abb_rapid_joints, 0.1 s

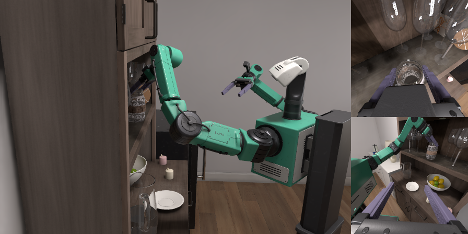R joints 74 57 -43 88 -39 87 -49, 403 -100 424, -8 93 -35, 100 6 -7, 80. L joints 110 57 -55 75 -120 100 -157, 553 353 457, 71 23 -66, 30 -95 0, 67. Torso joints 752. Camera -432 1052 700, 70 -66 -27, -68 -73 2
T_ROB_R: MoveAbsJ [74.2,57.2,-42.7,87.8,-38.9,86.8,-48.8], vmax, fine, tool0;
T_ROB_R: g_MoveTo 80.0;
T_ROB_L: MoveAbsJ [110.0,56.6,-55.5,75.2,-119.9,99.6,-157.0], vmax, fine, tool0;
T_ROB_L: g_MoveTo 67.0;
Set_torso [752.3];

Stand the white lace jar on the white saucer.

T_ROB_R: MoveAbsJ [74.1,57.4,-42.6,88.1,-38.8,86.7,-48.7], vmax, fine, tool0;
T_ROB_L: MoveAbsJ [109.1,59.9,-53.5,81.3,-114.9,100.9,-156.9], vmax, fine, tool0;
T_ROB_L: g_MoveTo 57.0;
